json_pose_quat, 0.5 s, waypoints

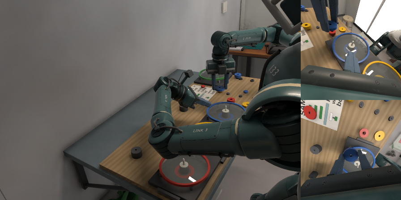R 381 -251 983, 0 0 -100, -84 -54 0, 40. L 385 -133 958, -59 -59 -54, -71 71 0, 0. Base. Camera 17 674 1478, 56 -68 -48, -81 -58 -12
{"right": {"position": [0.381, -0.251, 0.983], "rotation": [0.000, 0.878, -0.478, 0.002], "gripper": 0.040}, "left": {"position": [0.385, -0.133, 0.958], "rotation": [0.441, 0.337, -0.812, 0.182], "gripper": 0.000}, "base": [0.000, 0.000, 0.000]}

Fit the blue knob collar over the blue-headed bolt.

{"right": {"position": [0.327, -0.187, 0.974], "rotation": [0.002, 0.937, -0.351, 0.003], "gripper": 0.001}, "left": {"position": [0.384, -0.133, 0.958]}}
